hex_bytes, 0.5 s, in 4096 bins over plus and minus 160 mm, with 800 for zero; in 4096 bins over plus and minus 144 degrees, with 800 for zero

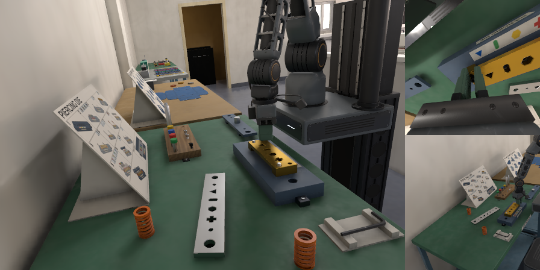R 160 293 740, 0 100 0, -14 0 -99, 11. Base. Camera 371, -4 34 94, 99 11 0

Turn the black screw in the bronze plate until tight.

7C086A803800800B85FFF800800800
